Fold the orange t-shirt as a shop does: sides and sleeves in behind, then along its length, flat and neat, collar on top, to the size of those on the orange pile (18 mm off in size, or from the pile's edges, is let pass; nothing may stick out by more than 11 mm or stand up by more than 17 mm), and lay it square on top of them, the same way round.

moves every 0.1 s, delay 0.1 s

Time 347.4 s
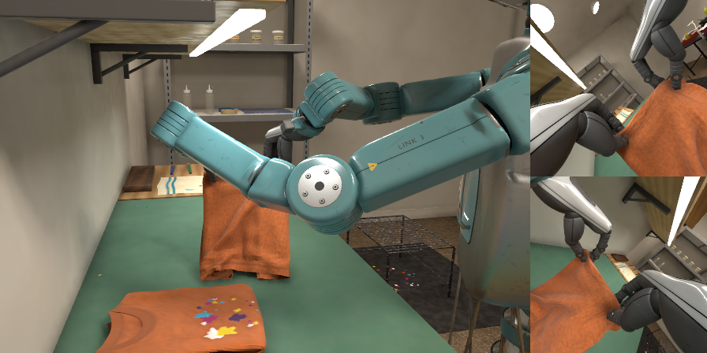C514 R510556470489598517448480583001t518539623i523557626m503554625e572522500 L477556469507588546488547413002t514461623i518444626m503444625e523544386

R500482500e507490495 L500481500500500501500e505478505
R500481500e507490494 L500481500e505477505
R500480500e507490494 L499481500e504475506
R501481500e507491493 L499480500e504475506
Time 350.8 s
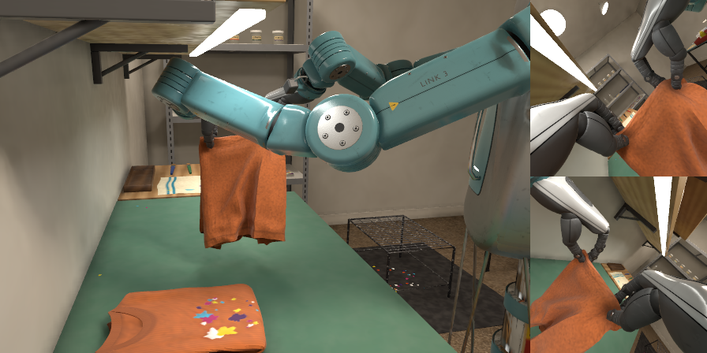C514 R509538473486597519444476579001t518539623i523557626m503554625e579511495 L476538469503586550495550414002t514461623i518444626m503444625e530524391

R498499505502497502500e499494509 L498498499503496500500
R498499505502497502500e500495510 L498498499503495500500
R499499505503496502500e500495509 L498498498503495500500
R498498505503496502500e501494510 L498498498503495500500
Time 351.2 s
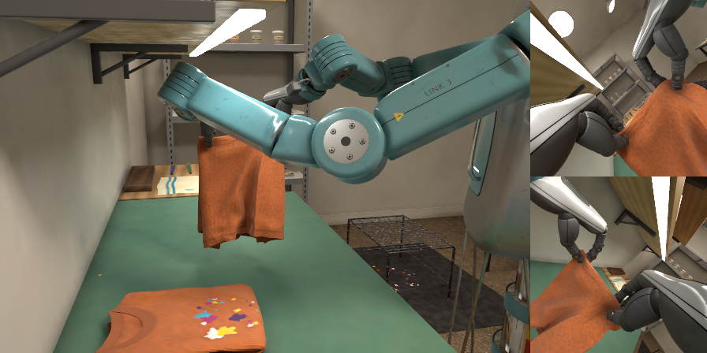C514 R508538474483596522441472576001t518540623i523557626m503554625e579509499 L475538468499584554501554416002t514461623i518444626m503444625e532528389

R498498505503496503500e501494510 L498497498503494501500
R498498506503496503500e501494511 L498498498503494501500
R497498506502496503500 L498498499503494501500
R497499506502496503500 L498498499503494500500
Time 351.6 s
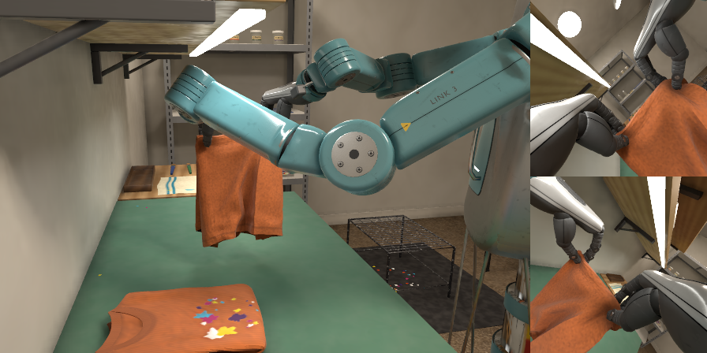C514 R506537477478594525438466571001t518540623i523557626m503554625e579506503 L474537468494582557507557418002t514461623i518444626m503444625e534532387

R497499506503496503500 L498497498504494500500
R498498506504496503500 L498498498504494501500
R497498506503496503500 L498498498503493501500
R497498507503495504500 L498497499503493501500
